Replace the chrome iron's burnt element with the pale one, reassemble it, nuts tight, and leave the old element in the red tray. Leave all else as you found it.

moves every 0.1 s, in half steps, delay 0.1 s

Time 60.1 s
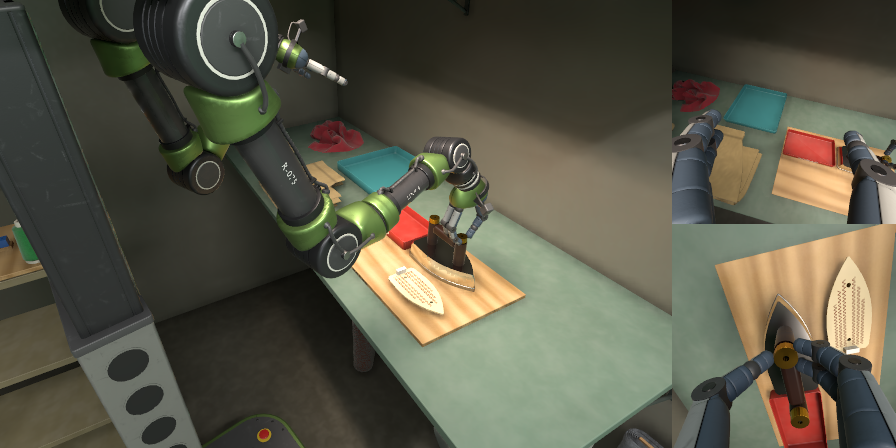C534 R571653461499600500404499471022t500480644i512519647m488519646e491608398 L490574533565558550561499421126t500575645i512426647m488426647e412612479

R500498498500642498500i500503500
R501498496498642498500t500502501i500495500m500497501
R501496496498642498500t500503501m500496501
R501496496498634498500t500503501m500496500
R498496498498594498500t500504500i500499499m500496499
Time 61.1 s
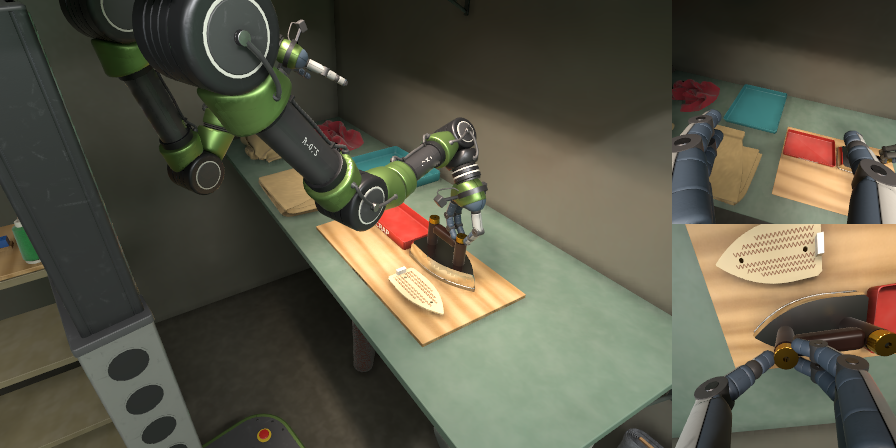C534 R571653460500600499458501591017t500483645i512516647m488517647e503597414 L490574533565558550561499421126t500575645i512426647m488426647e412612479

R500496500502454500500
R502496500502408500500
R502496500502374500500t500508497i500490496m500492497
R500496500500362498500t500506498i500492497m500494498
R500496500500360498500
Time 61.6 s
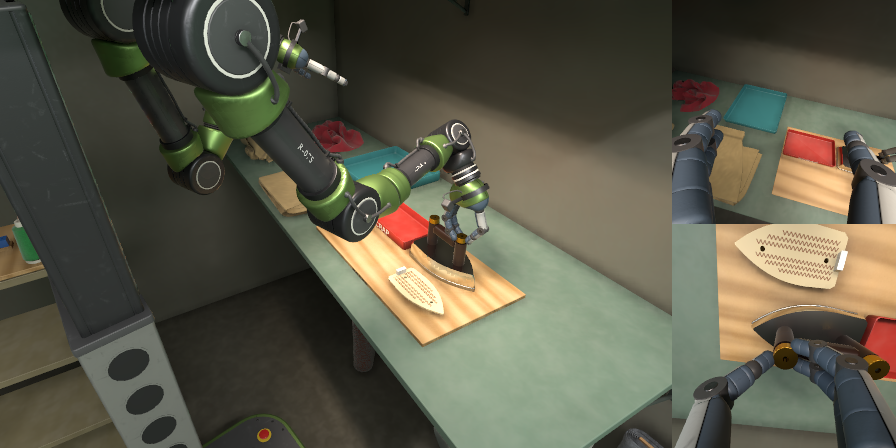C534 R571653461499600500426499567016t500482645i512516647m488516646e499601409 L490574533565558550561499421126t500575645i512426647m488426647e412612479

R500496500500358498500
R500496500500358498500t500507498
R500496500503366496500t500505498i500494498m500496499
R500496500503406496500t500502499i500498499m500499499
R500496500503456496500t500499500i500501500m500501500
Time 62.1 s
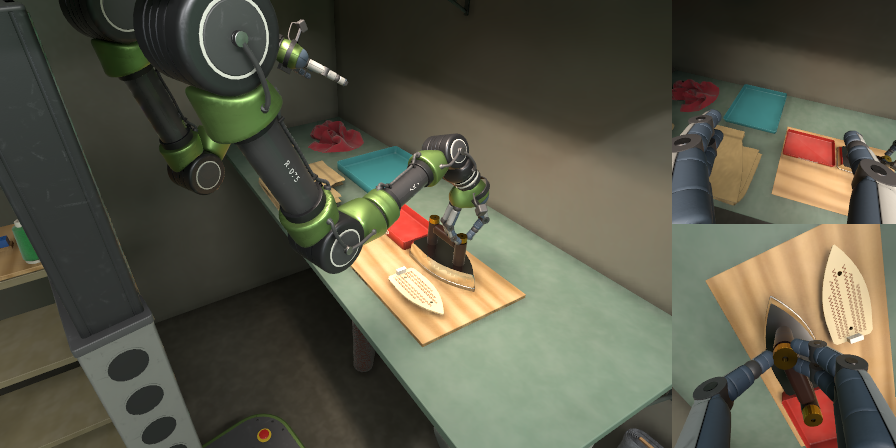C534 R571653461499600499404498471017t500482645i512515647m488516646e491608398 L490574533565558550561499421126t500575645i512426647m488426647e412612479

R500496498500526498500t500498500i500502500m500502500
R501498496500584500500t500496500i500503500m500503500
R499498496500622500500
R498498498500638500500t500499500
R500496498500642498500i500503500m500502500
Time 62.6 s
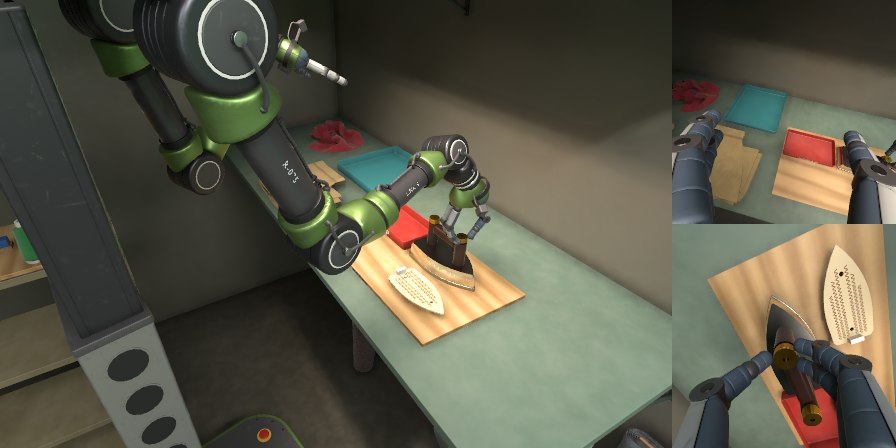C534 R571653461499600500401499489024t500478645i512519647m488519647e492608399 L490574533565558550561499421126t500575645i512426647m488426647e412612480

R500498498498642498500t500502501i500495500m500495500
R501498496498642498500t500503501
R499496496498634498500t500503501
R499496496498594500500t500505500i500499499
R501496496498542500500t500504498i500496498m500496498
